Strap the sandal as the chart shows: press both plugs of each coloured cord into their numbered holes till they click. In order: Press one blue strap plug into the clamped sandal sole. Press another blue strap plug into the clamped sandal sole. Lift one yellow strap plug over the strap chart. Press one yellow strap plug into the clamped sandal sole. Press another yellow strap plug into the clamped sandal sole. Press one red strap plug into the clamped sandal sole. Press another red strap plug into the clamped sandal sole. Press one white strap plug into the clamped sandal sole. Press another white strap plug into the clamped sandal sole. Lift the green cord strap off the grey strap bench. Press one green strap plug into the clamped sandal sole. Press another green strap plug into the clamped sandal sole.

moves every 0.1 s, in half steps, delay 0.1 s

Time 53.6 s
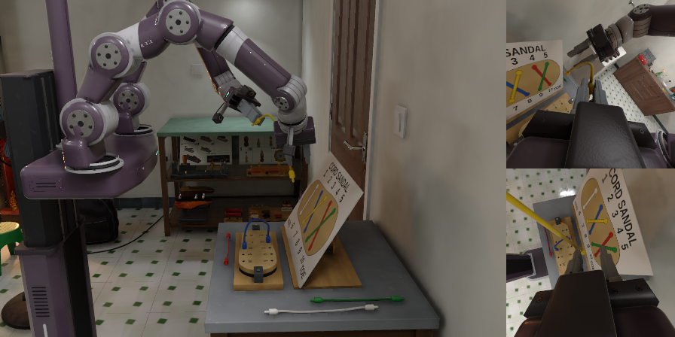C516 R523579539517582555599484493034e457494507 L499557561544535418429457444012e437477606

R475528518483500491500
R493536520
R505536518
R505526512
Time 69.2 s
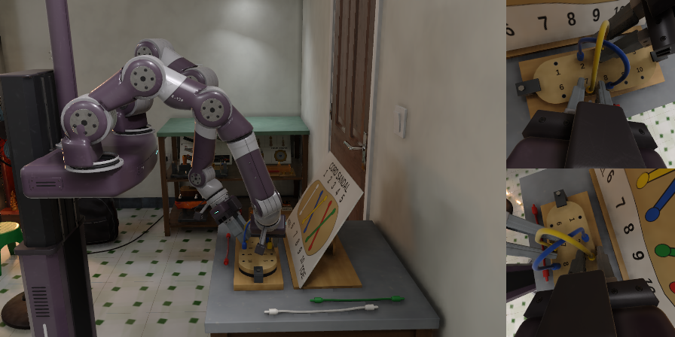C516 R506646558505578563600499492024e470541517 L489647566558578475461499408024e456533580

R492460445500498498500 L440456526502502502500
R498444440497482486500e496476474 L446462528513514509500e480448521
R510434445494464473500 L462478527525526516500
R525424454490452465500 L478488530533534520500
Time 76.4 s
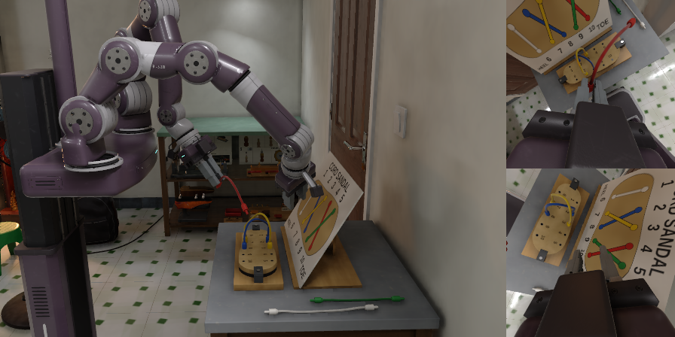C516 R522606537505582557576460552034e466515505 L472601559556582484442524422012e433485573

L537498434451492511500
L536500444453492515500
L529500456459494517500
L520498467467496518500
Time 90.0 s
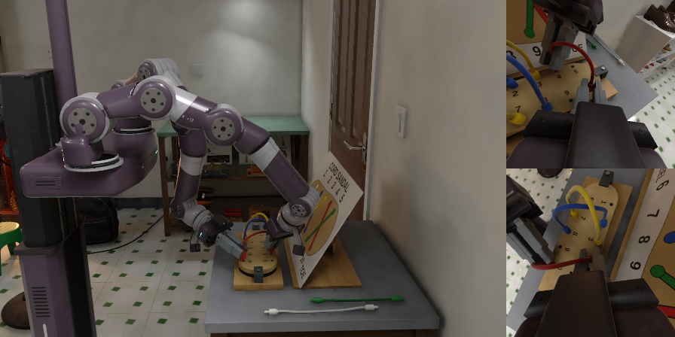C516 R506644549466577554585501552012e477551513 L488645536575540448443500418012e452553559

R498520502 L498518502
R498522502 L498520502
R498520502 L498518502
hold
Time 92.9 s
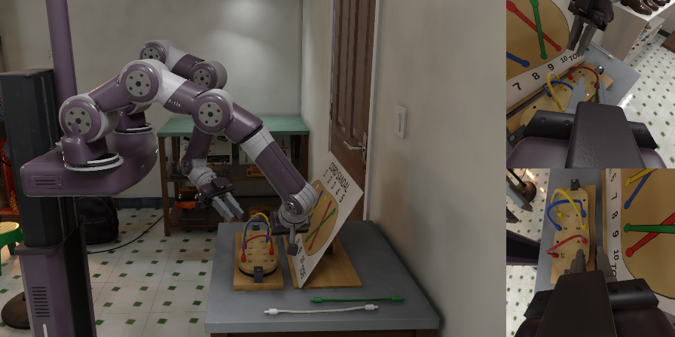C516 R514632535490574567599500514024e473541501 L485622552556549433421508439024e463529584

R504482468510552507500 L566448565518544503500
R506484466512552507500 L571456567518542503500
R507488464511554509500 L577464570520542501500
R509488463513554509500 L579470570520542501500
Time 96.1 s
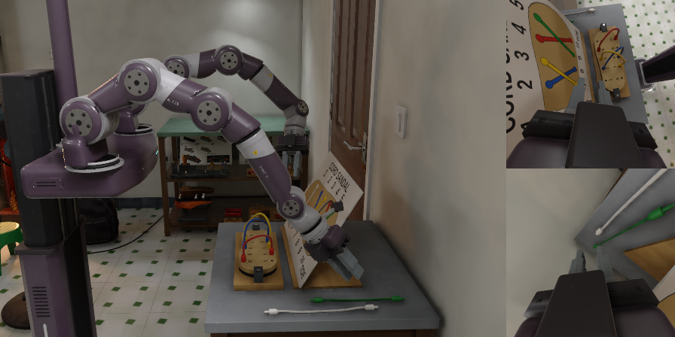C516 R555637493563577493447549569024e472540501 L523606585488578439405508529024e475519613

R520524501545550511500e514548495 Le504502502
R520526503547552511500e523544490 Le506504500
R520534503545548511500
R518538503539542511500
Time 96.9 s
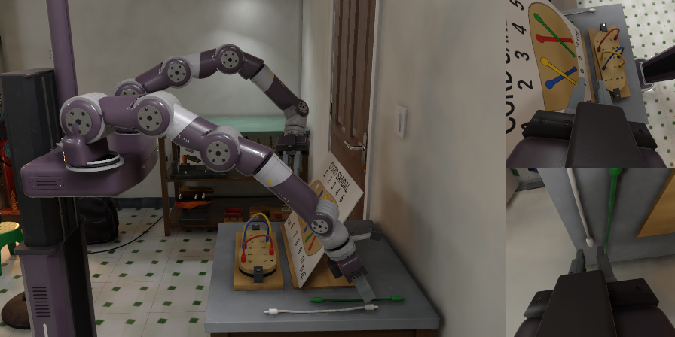C516 R563651494549587504492500600024e477562499 L523606585488578439405508529024e475518613

hold
R496498500500498500500
hold
hold
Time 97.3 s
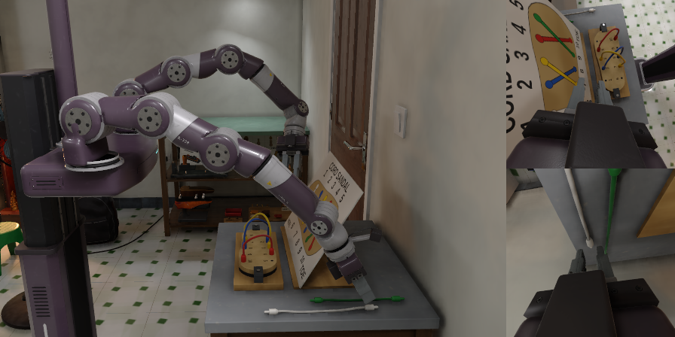C516 R563651494550587504492500600024e477562498 L523606585488578439405508529024e475518613

R498502500500500500504
R498510502
R498518502
R496524502
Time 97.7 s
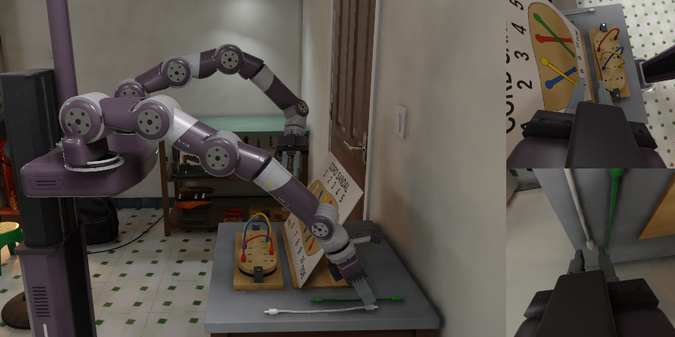C516 R563653494549587504492500600028e476564498 L523606585488578439405508529024e475518613

R496522500
R494520500
R496512500
R496508502
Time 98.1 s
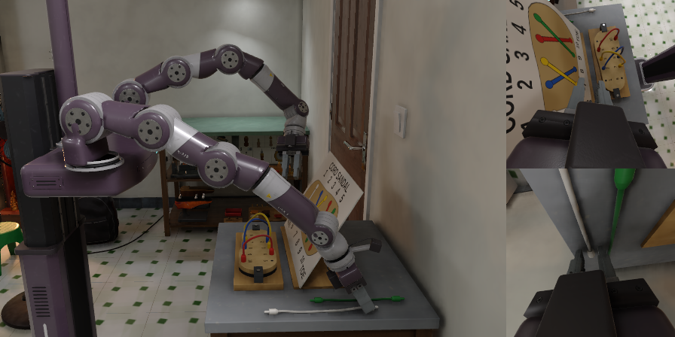C516 R563658494549587504492500600028e475570499 L523606585488578439405508529024e475518613

hold
hold
hold
R496500500500498500472
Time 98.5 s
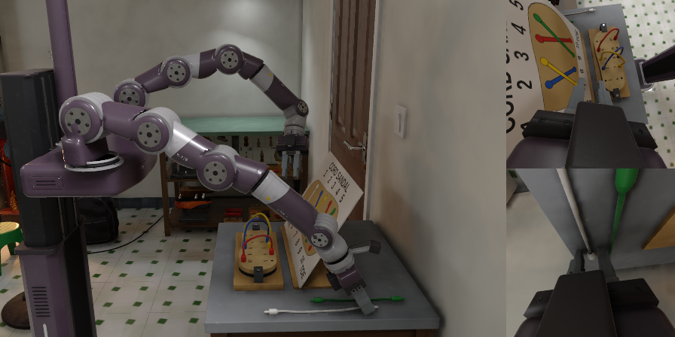C516 R563658494549587504492500600028e475572499 L523606585488578439405508529024e475518613

hold
hold
R496500502
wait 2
R496494502 L498498500500500500510
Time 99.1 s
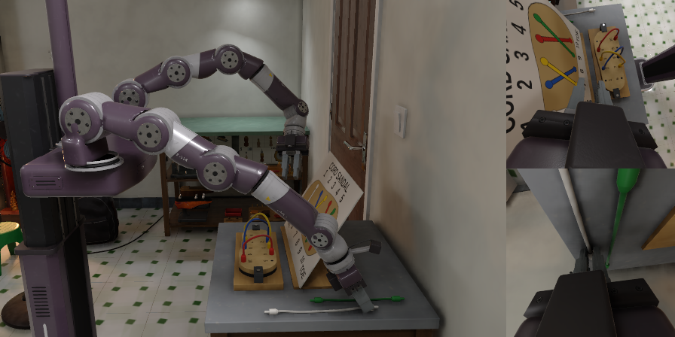C516 R563658494549587504491500600012e475573499 L523606585488578439405508529024e475518613

R496486502
R498470500
R496454500
R494436500
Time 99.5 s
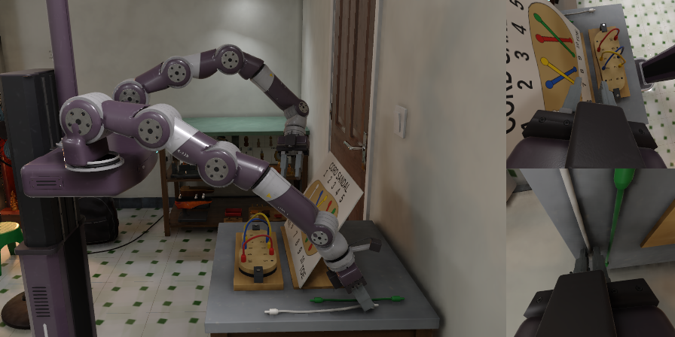C516 R563656494550587504491500600012e476569499 L523606585488578439405508529034e475518613

R494424502498498500500
R494408504492492499500
R489398507486484501500
R487388511480476501500
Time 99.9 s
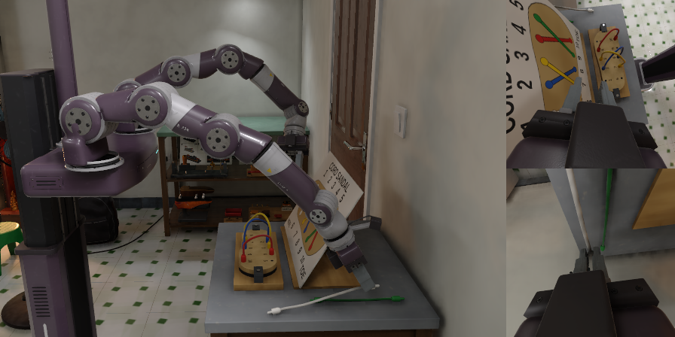C516 R563641495551586503489502599012e477551499 L523606585488578439405508529034e475518613

R485386515474470498500
R481386519470464498500
R474388524468460498500
R470392530466454496500
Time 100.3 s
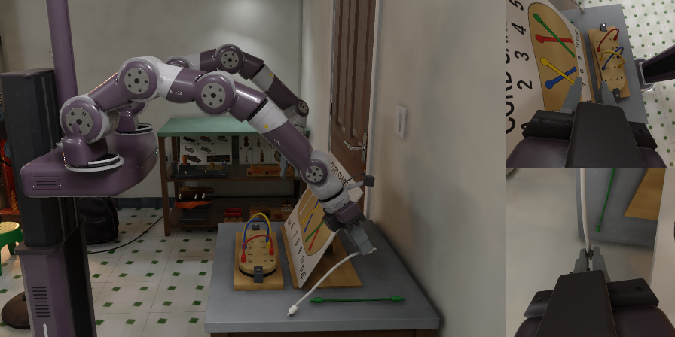C516 R560619497552585499470520593012e474528502 L523606585488578439405508529034e475518613

R465396536464450495500
R461400543464448495500
R456404551464444493500
R450414557465442491500
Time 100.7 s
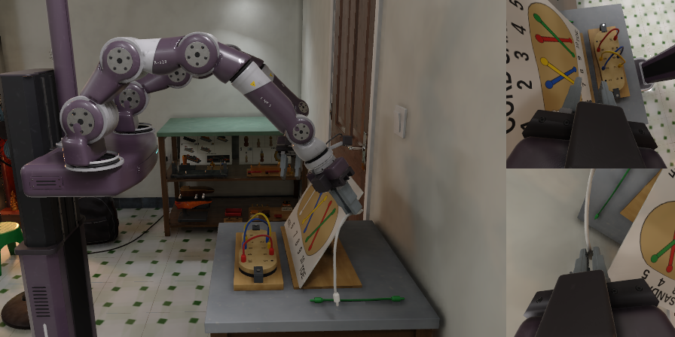C516 R553597504557582496443543570012e464508507 L523606585488578439405508529034e475518613

R443422562465440491500
R437430572465436491500
R434440576467436492500
R443458566472446494500
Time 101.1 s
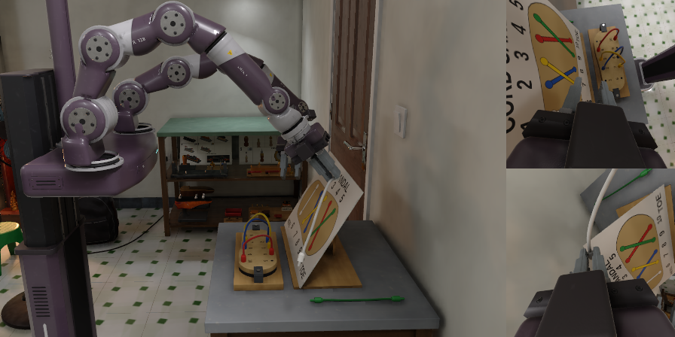C516 R541581516564577502426561528012e451493511 L523606585488578439405508529034e475518613

R452472559480456495500
R456480553484462495500
R452480557482458495500
R439480572478448494500
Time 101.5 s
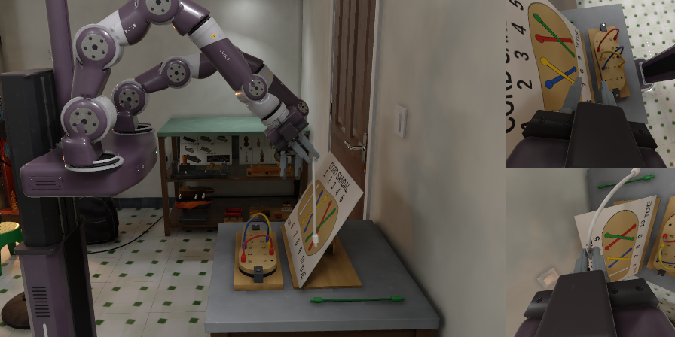C516 R530574529566575512426567489012e442482515 L523606585488578439405508529034e476518613

R426482585476438492500
R419490590476432492500
R419498590478432492500
R422506587478434494500
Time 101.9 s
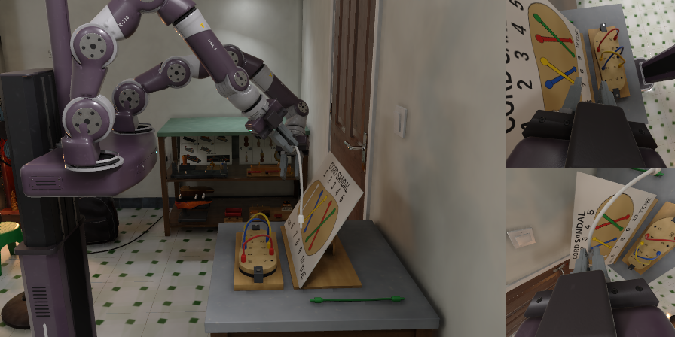C516 R517571543563574524440566454012e436477517 L522606586488578439405508529034e475518613

R426508583480434495500
R428512579482434495500
R430516575482434497500
R435518568482436497500
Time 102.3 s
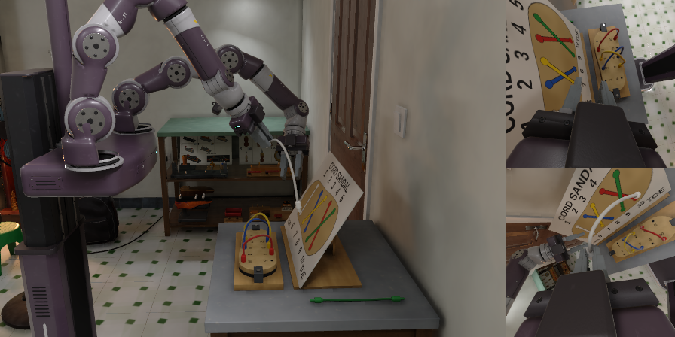C516 R502572560551576540472558424012e432474521 L523606586488578439405508529034e476518613

R441518562484436497500
R450516553486438497500
R459514543488442499500
R468512532490450499500
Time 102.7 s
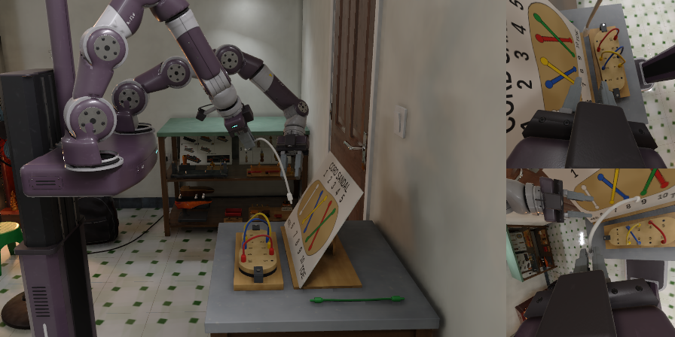C516 R491576572534580549511548413012e434474525 L523606586488578439405508529034e476518613

R474510522492458499500
R481506515494466500500
R487502509494476500500
R492500505496484500500
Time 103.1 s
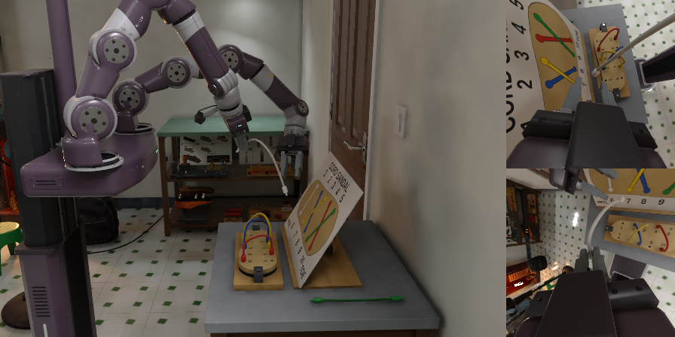C516 R486578578518584552538543418012e437476527 L523606586488578439405508529034e475518613

R494500504498490500500
hold
hold
hold
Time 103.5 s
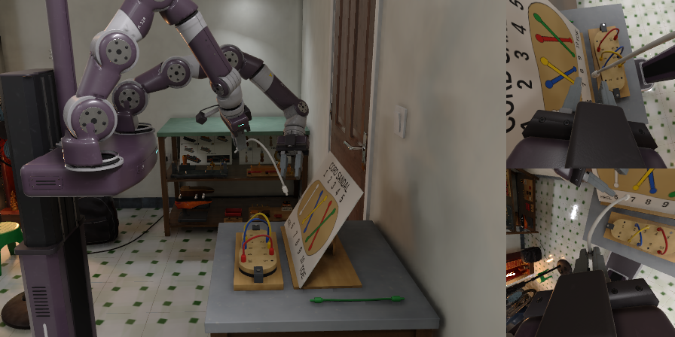C516 R485578579514585551544541420012e438476528 L523606586488578439405508529034e475518613

hold
hold
hold
hold
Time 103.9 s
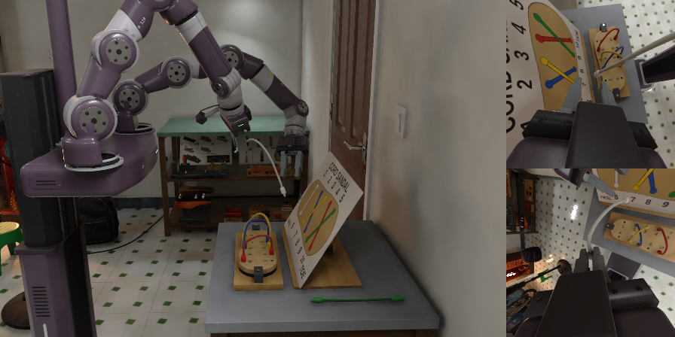C516 R485578579514585551544541420012e438476528 L523606586488578439405508529034e475518613

L498498496
R498500498
hold
hold
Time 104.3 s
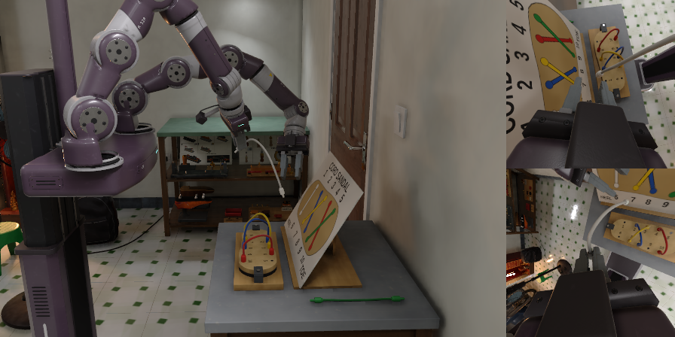C516 R485578579514585551544541420012e438476528 L523606585488578439405508529034e476518613

hold
hold
hold
hold
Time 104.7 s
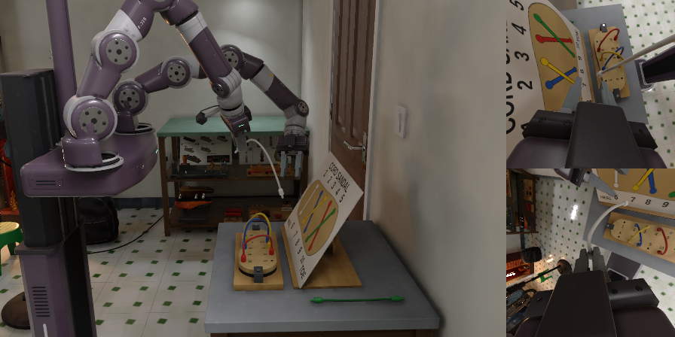C516 R485578579514585551544541420012e438477528 L523606585488578439405508529034e476518613

hold
hold
hold
hold
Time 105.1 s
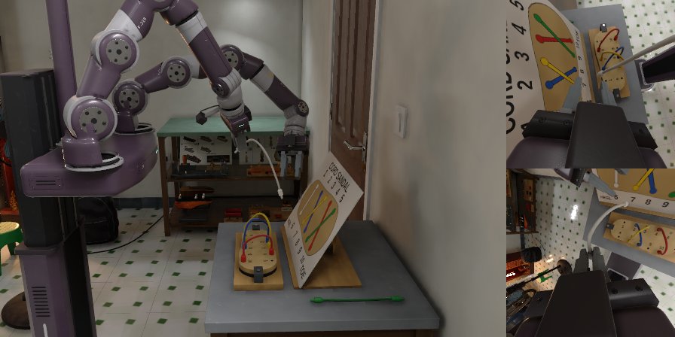C516 R485578579514585551544541420012e438477528 L523606585488578439405508529034e476518613

hold
hold
hold
hold
hold
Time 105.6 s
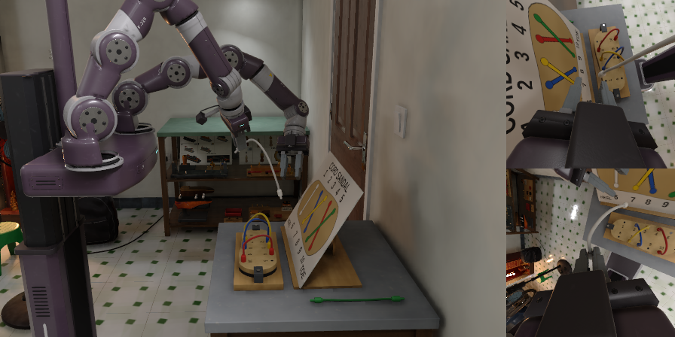C516 R485578579514585551544541420012e438477528 L523606585488578439405508529034e476518613

hold
hold
hold
hold
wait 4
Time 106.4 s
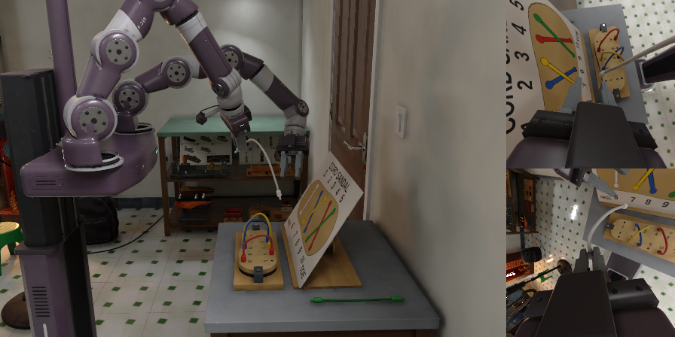C516 R485578579514585551544541420012e438477528 L523606585488578439405508529034e476518613

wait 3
L488498497500500498500
L478498494500500496500
L463500491501500488500
L453504487501500480500
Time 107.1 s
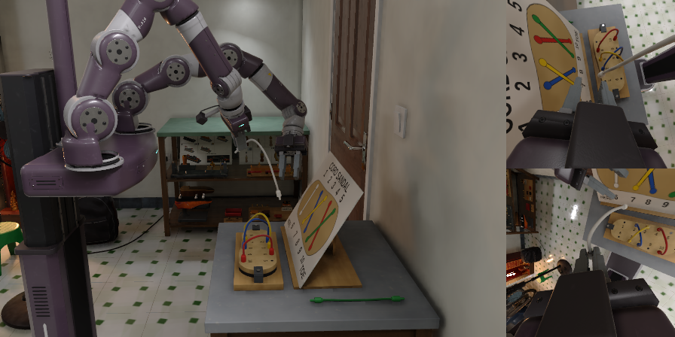C516 R485579579514585551544541420012e438477528 L521606585489578439405509529034e475516613

L456520477501500482500
L468534468501500488500
R498498498 L484536467500502494500
L496530474
